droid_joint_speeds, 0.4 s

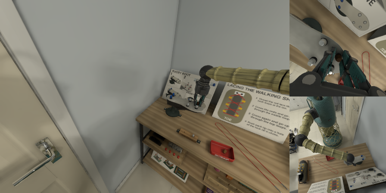R joints 111 25 61 78 -67 -76 -138, 885 -113 171, 0 -1 -100, 6 -100 1, 22. Torso joints 605. Camera 134 28 672, 78 28 -56, 34 -94 0

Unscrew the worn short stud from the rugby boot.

[0.33, -0.24, -0.64, -0.01, 0.57, 0.35, 1.81, 0.80, 0.000]
